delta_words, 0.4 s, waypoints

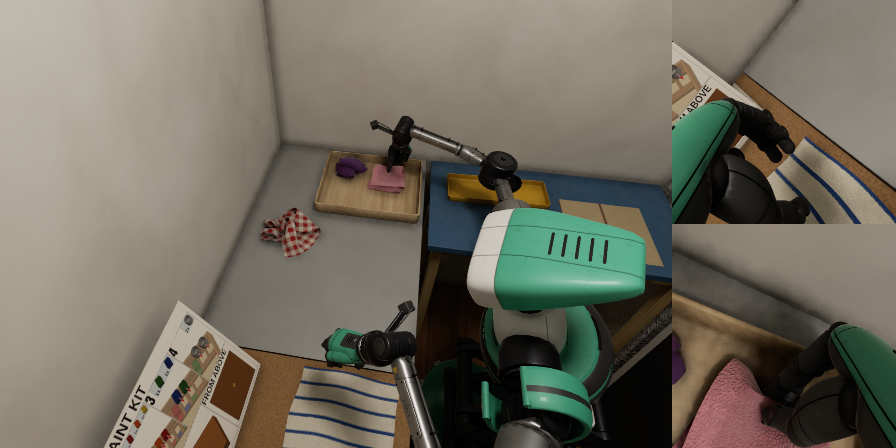R 202 1027 1248, -20 95 -22, 33 28 90, 3, tips 16 32 126, 24 49 125, 7 49 127, -10 43 56, -22 42 51. L 22 911 433, 0 100 1, 85 1 -52, 40, tips 14 -19 125, 23 -74 125, 6 -74 125, -10 -40 66, -21 -39 60. Base. Camera 1861, 0 73 68, 100 0 0

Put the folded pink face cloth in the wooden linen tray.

R up 1 near 3 tipaway 0 close 2t500506495i501511500m499510497r500498506l500500503 L right 0 open 1t500500500i500500500m500500500r500500500l500500500 B500500500
